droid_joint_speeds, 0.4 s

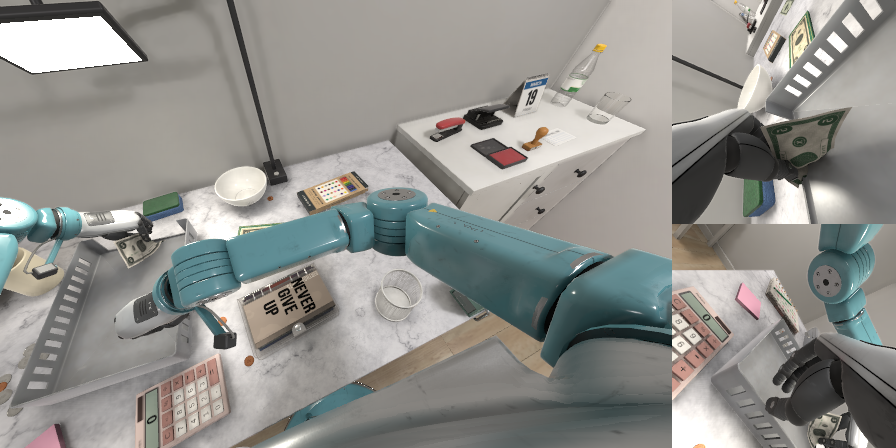R joints 74 -3 -86 97 41 -52 6, 385 220 94, 29 18 -94, -5 98 18, 17, tips 15 31 124, 21 62 125, 4 63 125. L joints 61 34 -29 53 78 -69 -84, 657 328 41, 29 6 -95, -31 95 -3, 0, tips 14 -43 125, 22 -51 126, 5 -50 126. Torso joints 230. Base. Head -20 52. Camera 171 -26 526, 58 -21 -79, -34 -94 0

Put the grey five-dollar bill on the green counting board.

[0.00, 0.09, 0.01, 0.10, 0.00, -0.01, 0.00, 0.82, 0.000, 0.000, 0.000, 0.000, 0.000, 0.000, 0.000, 0.000, 0.000, -0.02, -0.02, -0.02, 0.08, -0.04, 0.02, 0.09, 1.00, 0.000, 0.000, 0.000, 0.000, 0.000, 0.000, 0.000, 0.000, 0.000, 0.000, 0.000, 0.024, 0.000, 0.00, 0.00]
